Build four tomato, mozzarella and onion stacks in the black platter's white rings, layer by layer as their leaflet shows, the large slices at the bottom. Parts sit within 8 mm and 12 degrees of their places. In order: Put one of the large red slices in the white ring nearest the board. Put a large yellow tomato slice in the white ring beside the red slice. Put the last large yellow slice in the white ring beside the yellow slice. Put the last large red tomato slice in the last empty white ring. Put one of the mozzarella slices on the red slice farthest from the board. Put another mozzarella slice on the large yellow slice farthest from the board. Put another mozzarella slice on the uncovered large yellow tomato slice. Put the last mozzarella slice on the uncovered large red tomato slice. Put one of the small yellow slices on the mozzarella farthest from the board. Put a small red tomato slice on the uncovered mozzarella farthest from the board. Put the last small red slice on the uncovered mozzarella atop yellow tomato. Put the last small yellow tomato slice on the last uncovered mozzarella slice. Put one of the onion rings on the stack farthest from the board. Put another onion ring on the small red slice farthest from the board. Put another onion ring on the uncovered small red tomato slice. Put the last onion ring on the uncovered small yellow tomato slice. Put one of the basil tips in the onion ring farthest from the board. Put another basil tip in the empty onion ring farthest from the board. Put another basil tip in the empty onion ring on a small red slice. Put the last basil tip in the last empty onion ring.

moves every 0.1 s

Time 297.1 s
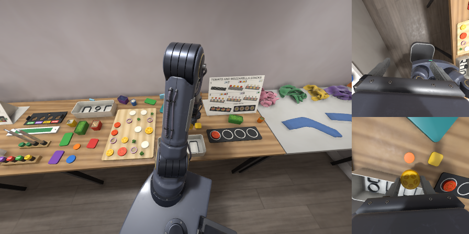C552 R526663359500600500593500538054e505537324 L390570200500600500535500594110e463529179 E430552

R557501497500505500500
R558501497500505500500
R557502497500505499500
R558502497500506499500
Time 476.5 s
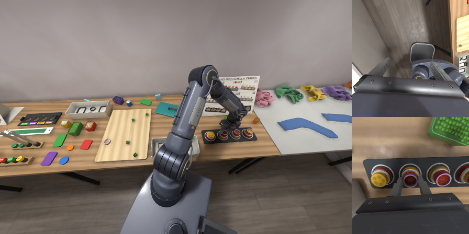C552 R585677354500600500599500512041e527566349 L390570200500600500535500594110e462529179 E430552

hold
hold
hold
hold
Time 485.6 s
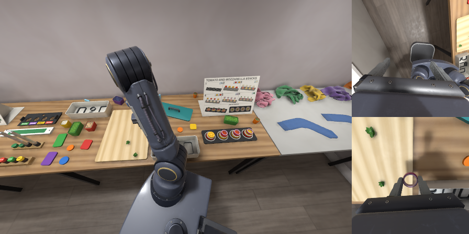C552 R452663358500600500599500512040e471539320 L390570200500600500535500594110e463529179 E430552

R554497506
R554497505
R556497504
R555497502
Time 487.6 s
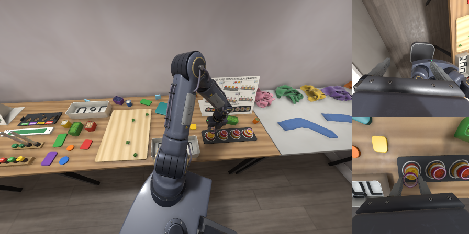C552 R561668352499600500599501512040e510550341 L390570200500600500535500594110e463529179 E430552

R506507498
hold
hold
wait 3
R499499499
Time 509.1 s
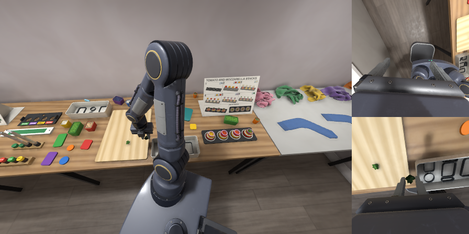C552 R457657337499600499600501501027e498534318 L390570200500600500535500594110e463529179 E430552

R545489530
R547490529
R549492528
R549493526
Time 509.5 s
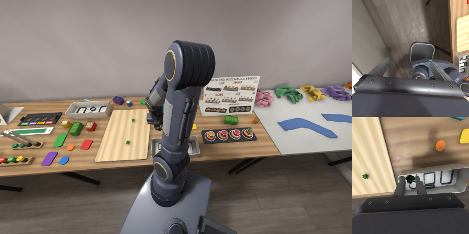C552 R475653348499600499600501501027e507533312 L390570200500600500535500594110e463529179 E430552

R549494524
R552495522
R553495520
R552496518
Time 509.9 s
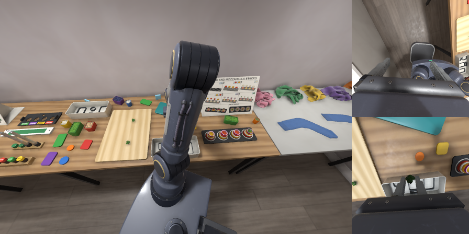C552 R499651359500600499600500501027e509532310 L390570200500600500535500594110e463529179 E430552

R553497516
R554498513
R556498511
R556499509501500500500
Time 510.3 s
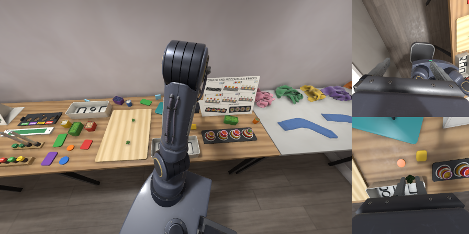C552 R523650365500600500600500501027e504533315 L390570200500600500535500594110e463529179 E430552

R555500507
R556500505
R555500501
R556501499
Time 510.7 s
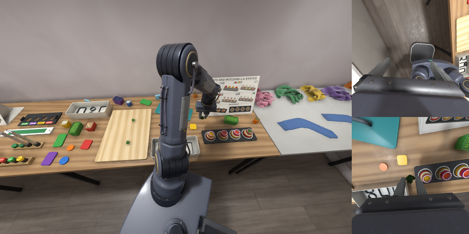C552 R547650366499600500600501500027e501540329 L390570200500600500535500594110e463529179 E430552

R557502497
R556503495
R556504493
R556505491
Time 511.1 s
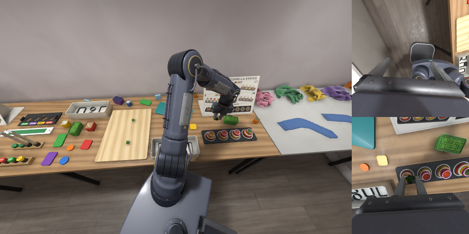C552 R570651365499600500600501501027e509550342 L390570200500600500535500594110e463529179 E430552

R555506489
R553507488
R553510486
R550514485
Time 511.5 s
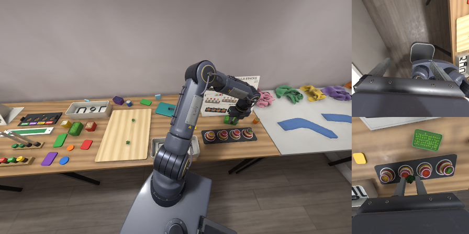C552 R594655359499600500600501501027e525563348 L390570200500600500535500594110e463529179 E430552

R540519486
R531523489
R517521494
R506516497
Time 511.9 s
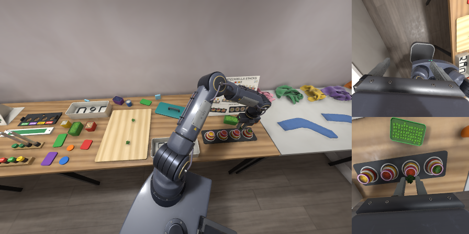C552 R607664355499600500600501501027e537573348 L390570200500600500535500594110e462529179 E430552

R501509499
hold
hold
R499499499
hold
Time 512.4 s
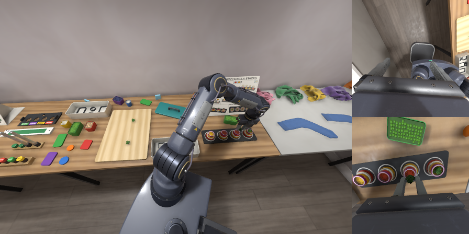C552 R608667355500600500600500501027e538574349 L390570200500600500535500594110e463529179 E430552

hold
R499499499
R498499499
hold
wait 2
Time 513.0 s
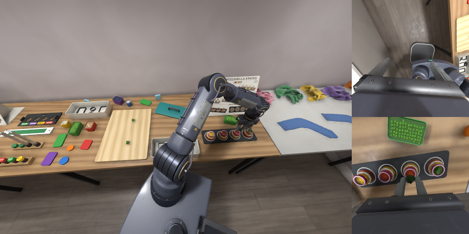C552 R607667355500600500600500501027e537574349 L390570200500600500535500594110e463529179 E430552

R500505499
R499511499e501509504
R499516499
R500517499
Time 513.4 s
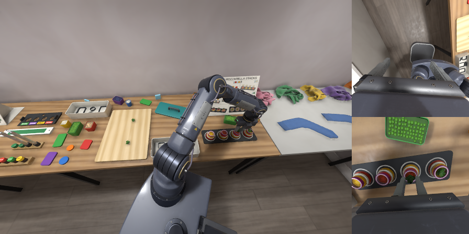C552 R607671355500600500600500501027e538577350 L390570200500600500535500594110e462529179 E430552

R500512498
R499507499500500500513
hold
R500500499
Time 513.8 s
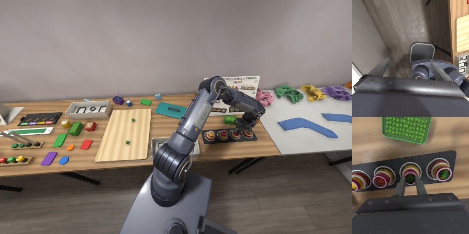C552 R607675355500600500600500501027e539579350 L390570200500600500535500594110e462529179 E430552

R500499499
hold
hold
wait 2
R497491500
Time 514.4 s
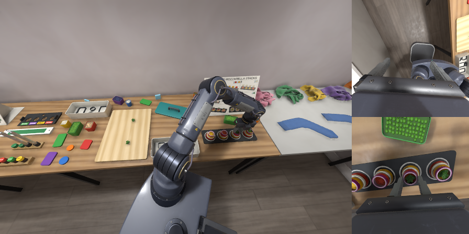C552 R607675354500600500600500501040e539579350 L390570200500600500535500594110e462529179 E430552

R491483503
R479480508
R466483512
R456486515
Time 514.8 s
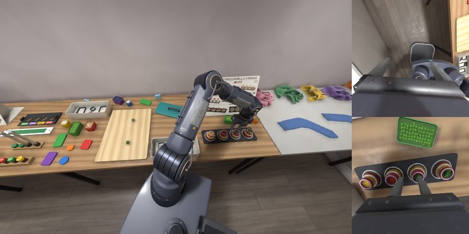C552 R599668358500600500600500501040e531571351 L390570200500600500535500594110e462529179 E430552

R449489517
R447492516
R447493514e463478496
R447494513e465479494
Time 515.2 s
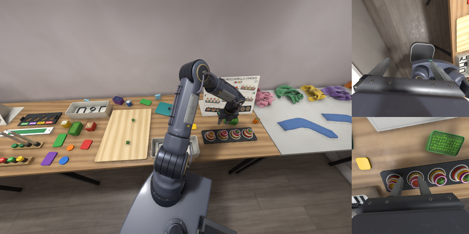C552 R577664365500600500600500501040e515560350 L390570200500600500535500594110e463529179 E430552

R445495512e467479490
R445496510
R446497508
R445497507
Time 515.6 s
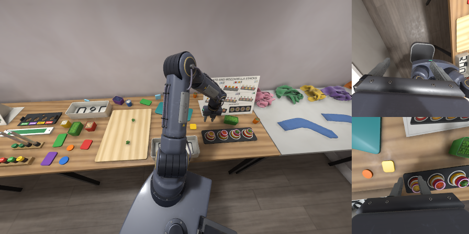C552 R554663370500600500600500501040e502551344 L390570200500600500535500594110e463529179 E430552

R444498505
R444498503
R445498502
R444499500
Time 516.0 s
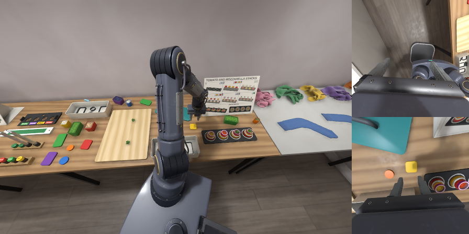C552 R530662373500600500600500501040e494544336 L390570200500600500535500594110e463529179 E430552

R444499498e482490485
R444499496
R446500494
R446500492
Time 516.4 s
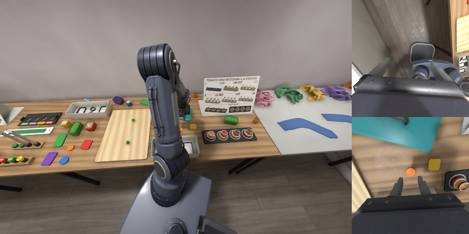C552 R505662372500600500600500501040e486540330 L390570200500600500535500594110e463529179 E430552

R446500491
R445501489
R446501487
R447501485
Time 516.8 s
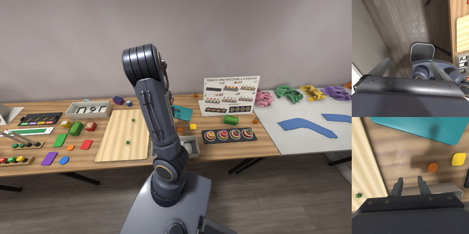C552 R482663368500600500600500501040e478539324 L390570200500600500535500594110e463529179 E430552

R448502483e470502485
R447503482e468504484
R448503481e470504483
R450503479e473505483
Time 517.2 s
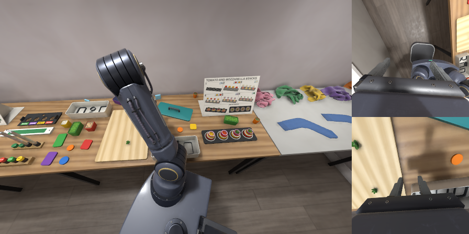C552 R459664361500600500600500501040e464540318 L390570200500600500535500594110e463529179 E430552

R450504478e473506482
R450505476
R451507475500500500500
R453509474
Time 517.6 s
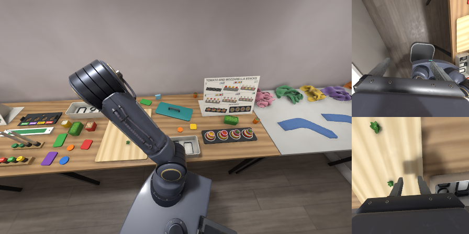C552 R437667351500600500600500501040e452544309 L390570200500600500535500594110e463529179 E430552

R454512474
R462516477
R471519482
R484519490
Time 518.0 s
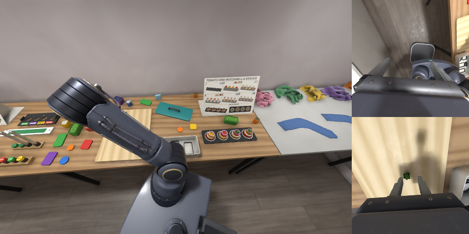C552 R420674342501600500600499501040e441550303 L390570200500600500535500594110e463529179 E430552

R494516495
R499509499
R501503500
hold
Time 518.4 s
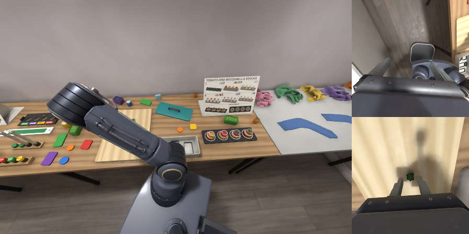C552 R418679340500600500600500501040e438553304 L390570200500600500535500594110e463529179 E430552

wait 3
R501499500
R502499501
hold
hold
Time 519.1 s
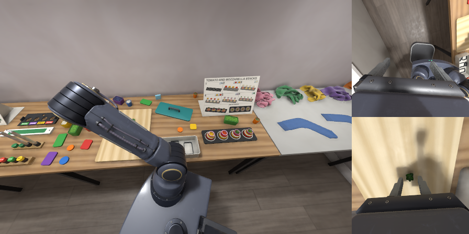C552 R419678341500600500600500501040e438553304 L390570200500600500535500594110e463529179 E430552

hold
R500505499500500500497
R499510498500500500496
R499510499
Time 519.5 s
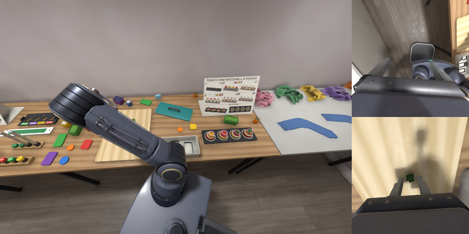C552 R418681340500600500600500501040e437555305 L390570200500600500535500594110e463529179 E430552

R500506500
hold
R501500499500500500497
hold
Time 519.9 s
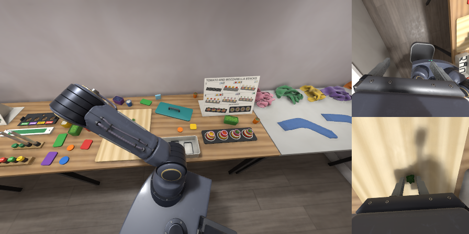C552 R418682340500600500600500501033e436556306 L390570200500600500535500594110e463529179 E430552

R501499500500500500497
hold
R501499500500500501497
hold
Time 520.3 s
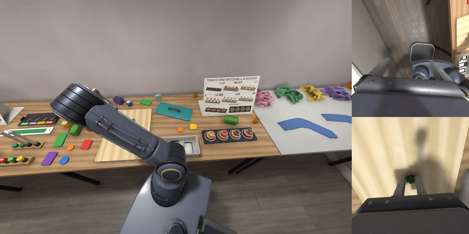C552 R418682340500600500600500501027e436556306 L390570200500600500535500594110e463529179 E430552

R501500500500500500497
hold
hold
R501490500
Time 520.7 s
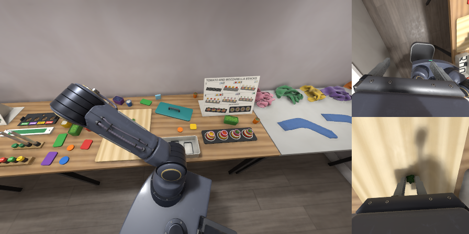C552 R418682340500600500600500501026e436556306 L390570200500600500535500594110e463529179 E430552

R504481502
R514474509
R526473517
R537478523
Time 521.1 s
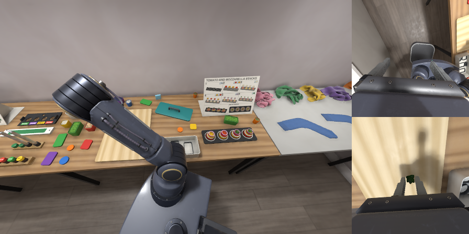C552 R426671345500600500600500501026e444549306 L390570200500600500535500594110e463529179 E430552

R543483527
R547487527
R550489526
R550491525e525493518
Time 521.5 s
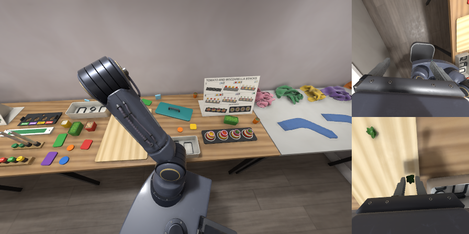C552 R446666357500600500600500501026e456543314 L390570200500600500535500594110e463529179 E430552

R551493524
R551494521
R553494519
R553495517
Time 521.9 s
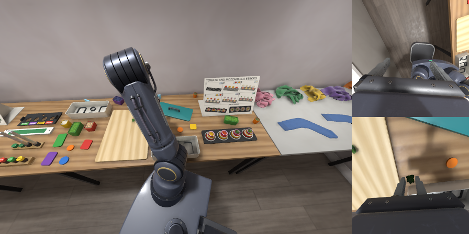C552 R469664366500600500600500501026e469540321 L390570200500600500535500594110e463529179 E430552

R553496515
R554496513
R555496511
R555497508
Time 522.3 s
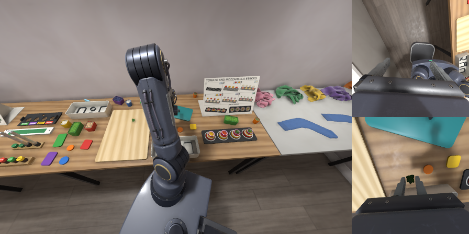C552 R492662371500600500600500501026e481540327 L390570200500600500535500594110e463529179 E430552

R556497506
R557498503
R558498501500500500500
R557498499
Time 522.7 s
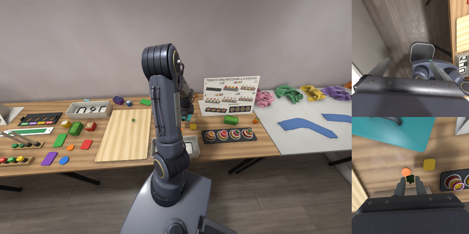C552 R517662372499600500600501501026e490541331 L390570200500600500535500594110e463529179 E430552

R555499496
R556500493e513510515
R556499492e514512516
R555499490e517512516
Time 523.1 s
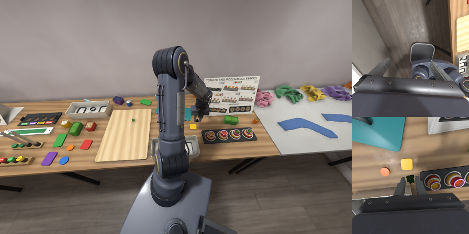C552 R537661370499600500600501501026e496545337 L390570200500600500535500594110e463529179 E430552

R556500487e520514516
R555501485
R555501483
R554502481
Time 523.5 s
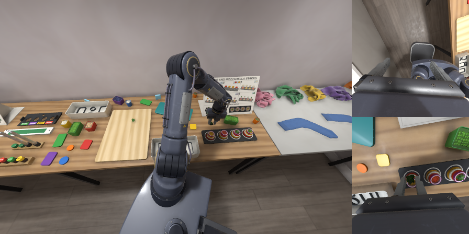C552 R561662363500600500600500501026e506551344 L390570200500600500535500594110e463529179 E430552

R551503480
R546504481
R538505484
R526507488
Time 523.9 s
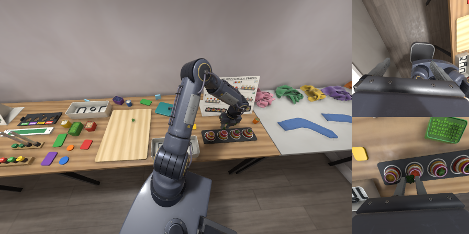C552 R582664355499600500600501501026e518559348 L390570200500600500535500594110e462529179 E430552

R515508492
R507505496
R502501498
hold
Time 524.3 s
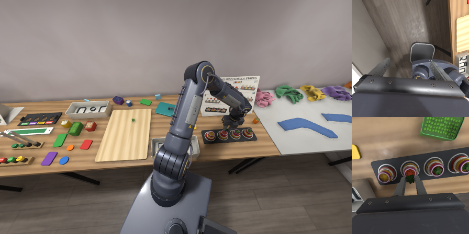C552 R585666353500600500600500501026e522562349 L390570200500600500535500594110e463529179 E430552

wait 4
R499499499
hold
hold
hold
R499506500
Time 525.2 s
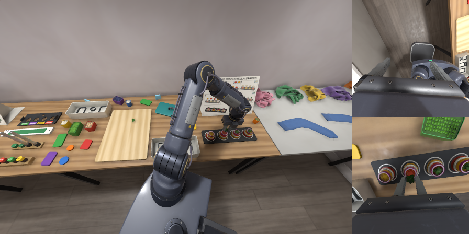C552 R585666353500600500600500501026e522562348 L390570200500600500535500594110e463529179 E430552

R500513500
R500517499
R500517499
R500513499
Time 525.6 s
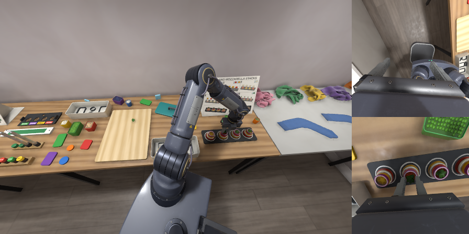C552 R585673353500600500600500501026e524565350 L390570200500600500535500594110e463529179 E430552

R500507499501500500514
hold
R500500500500500500500
hold
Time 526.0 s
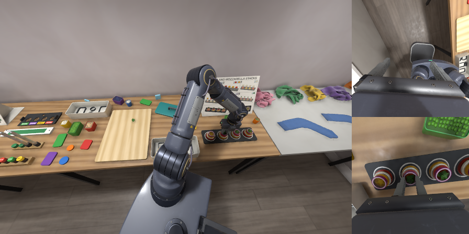C552 R585675353500600500600500501026e525567351 L390570200500600500535500594110e463529179 E430552

hold
hold
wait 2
R497491499e493496500
R492482500
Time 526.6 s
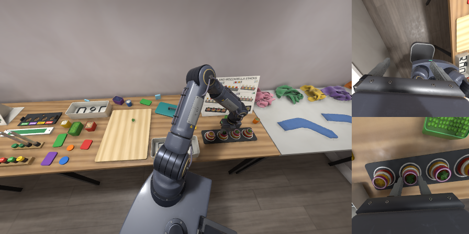C552 R584674354500600500600500501040e524566351 L390570200500600500535500594110e462529179 E430552

R479480503
R466481506
R455485508
R450489508
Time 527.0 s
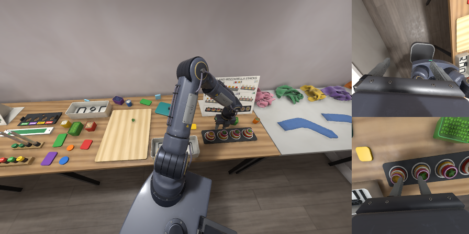C552 R572666356500600500600500501040e513556347 L390570200500600500535500594110e463529179 E430552

R446492509
R445493510
R445495510
R447496509
